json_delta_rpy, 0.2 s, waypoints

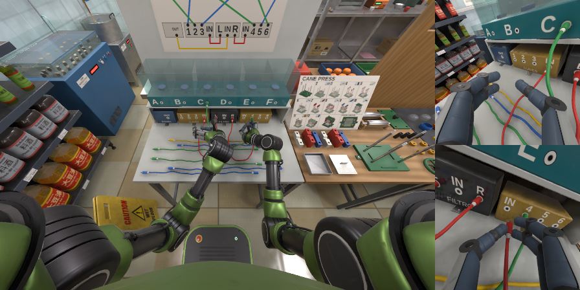R 672 -170 883, 94 1 -35, 16 -91 39, 7, tips 0 -8 145, 12 19 147, -12 12 146. L 587 90 951, 66 69 -31, 59 -72 -35, 26, tips 0 22 145, 12 -21 147, -12 -21 147. Base. Head 0 55. Camera 105 -1 1503, 57 0 -82, 0 -100 0

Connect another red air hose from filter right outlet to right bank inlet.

{"right": {"position": {"x": 10.9, "y": 8.5, "z": -2.6}, "rotation": {"roll": 0.0, "pitch": 0.0, "yaw": 0.1}, "grip": 0.00, "thumb": {"thumb_x": 0.0, "thumb_y": 13.6, "thumb_z": -6.2}, "index": {"index_x": 0.0, "index_y": 0.1, "index_z": -0.1}, "middle": {"middle_x": 0.0, "middle_y": -19.0, "middle_z": -8.5}}, "left": {"position": {"x": -3.1, "y": 47.5, "z": -1.4}, "rotation": {"roll": -1.0, "pitch": 1.2, "yaw": 12.5}, "thumb": {"thumb_x": 0.0, "thumb_y": 0.2, "thumb_z": 0.3}, "index": {"index_x": 0.0, "index_y": -0.1, "index_z": -0.1}, "middle": {"middle_x": 0.0, "middle_y": -0.5, "middle_z": -0.1}}, "base": {"forward": -0.1, "left": 0.1, "turn_left": 0.0}}
